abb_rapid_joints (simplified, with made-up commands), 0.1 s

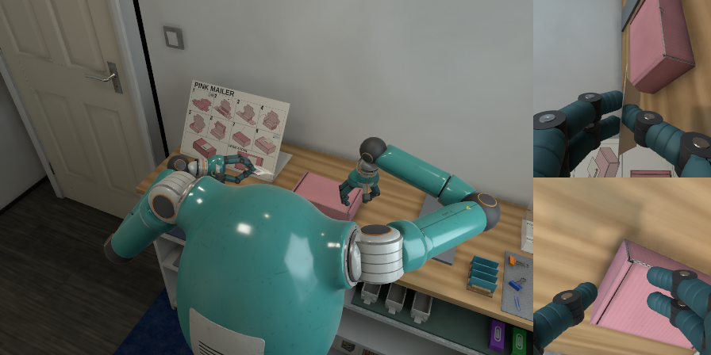R joints 73 54 -57 120 77 -89 -37, 409 -110 961, 17 12 -98, -43 90 4, 40, tips 0 -29 145, 12 28 147, -12 28 147. L joints -8 38 17 127 96 -56 -33, 380 248 980, 61 -75 -25, -34 4 -94, 0, tips 0 7 144, 12 -6 146, -12 -7 146. Torso joints 487. Base. Camera -584 -287 1890, 68 33 -65, 43 -90 -1
T_ROB_R: MoveAbsJ [73.0,54.2,-57.2,120.3,77.1,-88.9,-36.7], v10, fine, tool0;
T_ROB_R: g_MoveTo 39.7;
T_ROB_R: Set_thumb [0.0,-28.8,145.4];
T_ROB_R: Set_index [11.5,27.9,146.7];
T_ROB_R: Set_middle [-11.5,28.1,146.6];
T_ROB_L: MoveAbsJ [-7.6,37.9,17.4,126.6,96.0,-56.4,-32.8], v10, fine, tool0;
T_ROB_L: g_MoveTo 0.0;
T_ROB_L: Set_thumb [0.0,6.6,144.4];
T_ROB_L: Set_index [11.5,-5.9,146.2];
T_ROB_L: Set_middle [-11.5,-6.6,146.1];
Set_torso [487.0];
Set_base [0.0,0.0,0.0];

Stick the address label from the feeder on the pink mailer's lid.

T_ROB_R: MoveAbsJ [73.0,54.2,-57.1,120.4,77.1,-88.8,-36.7], v10, fine, tool0;
T_ROB_R: g_MoveTo 39.5;
T_ROB_R: Set_thumb [0.0,-28.6,145.6];
T_ROB_R: Set_index [11.5,28.4,147.0];
T_ROB_R: Set_middle [-11.5,28.4,146.8];
T_ROB_L: MoveAbsJ [-1.7,37.0,8.9,128.0,86.0,-52.8,-25.1], v400, fine, tool0;
T_ROB_L: Set_thumb [0.0,-1.6,139.9];
T_ROB_L: Set_index [11.5,1.9,143.0];
T_ROB_L: Set_middle [-11.5,1.2,142.8];
